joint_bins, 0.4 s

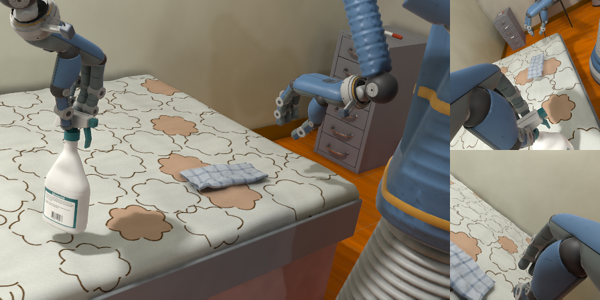R joints 102 -6 15 131 29 94 -4, 528 -225 627, 38 -19 -91, 89 -20 41, 31, tips 26 46 198, 37 103 200, 7 103 200, -22 104 193. L joints 109 13 -24 56 -126 79 46, 739 442 758, 0 0 -100, -3 100 0, 18, tips 26 -55 198, 37 -99 200, 7 -99 200, -22 -93 194. Torso joints 141. Camera -131 1452 1303, 41 -82 -40, -85 -50 14

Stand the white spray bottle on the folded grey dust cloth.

128 128 128 128 128 128 128 50 128 128 128 128 128 128 128 128 128 128 128 128 152 106 140 186 154 84 136 6 128 128 128 128 128 128 128 128 128 128 128 128 128
